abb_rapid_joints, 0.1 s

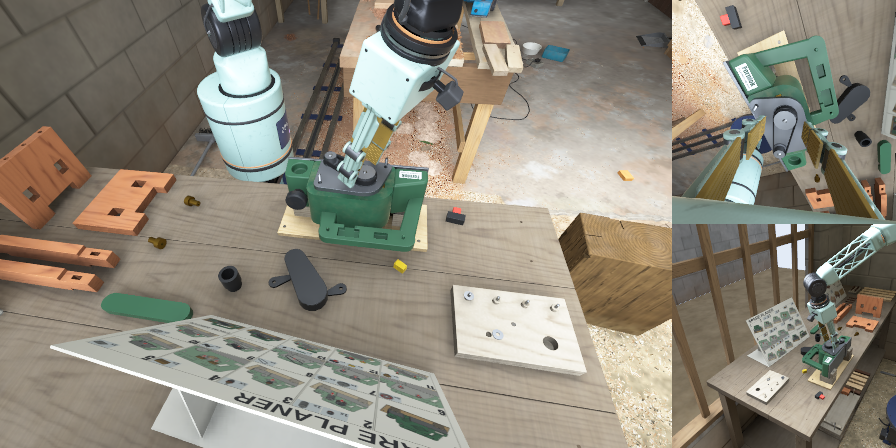R joints 47 34 90 -6 73 165, 491 -548 191, -27 15 -95, -49 -87 0, 70. Torso joints 17. Camera 535 -1018 582, -13 62 -77, 99 16 -4
MoveAbsJ [47.3,33.9,90.3,-5.9,73.0,164.5], vmax, fine, tool0;
g_MoveTo 70.1;
Set_torso [17.5];

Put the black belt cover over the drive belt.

MoveAbsJ [47.9,33.1,88.9,-5.9,74.6,159.3], vmax, fine, tool0;
g_MoveTo 77.2;
